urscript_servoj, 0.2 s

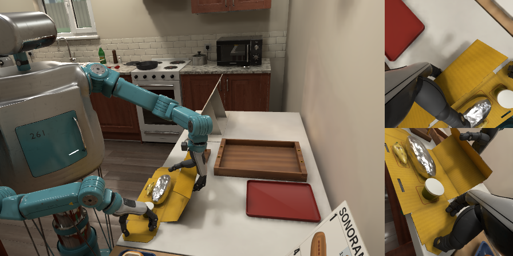R joints 41 2 -53 76 38 -61 -13, 462 79 16, 1 1 -100, 46 89 1, 62, tips 13 6 124, 22 83 126, 5 83 125. L joints 54 39 -45 74 65 -102 56, 466 284 97, -60 -41 -69, -57 -38 73, 96, tips 16 12 123, 21 -95 127, 4 -106 125. Torso joints 390. Base. Camera 1086 -250 670, -66 63 -41, 71 70 -7
servoj([0.7072, 0.0424, -0.9307, 1.3343, 0.6654, -1.0560, -0.2301]) # right
rq_move(91) # right
set_thumb([0.013, 0.006, 0.124]) # right
set_index([0.022, 0.083, 0.126]) # right
set_middle([0.005, 0.083, 0.125]) # right
servoj([0.9509, 0.6835, -0.7865, 1.2999, 1.1337, -1.7842, 0.9849]) # left
rq_move(0) # left
set_thumb([0.016, 0.012, 0.123]) # left
set_index([0.021, -0.095, 0.127]) # left
set_middle([0.004, -0.106, 0.125]) # left
set_torso([0.390])
set_base([0.000, 0.000, 0.0000])

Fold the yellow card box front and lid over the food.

servoj([0.6980, 0.0416, -0.9355, 1.3081, 0.6606, -1.0396, -0.2374]) # right
rq_move(101) # right
set_thumb([0.015, 0.010, 0.125]) # right
set_index([0.021, 0.082, 0.126]) # right
set_middle([0.005, 0.083, 0.126]) # right
servoj([0.9536, 0.6799, -0.7876, 1.2916, 1.1350, -1.7850, 0.9806]) # left
set_thumb([0.015, 0.012, 0.123]) # left
set_index([0.021, -0.092, 0.127]) # left
set_base([0.000, 0.000, -0.0001])
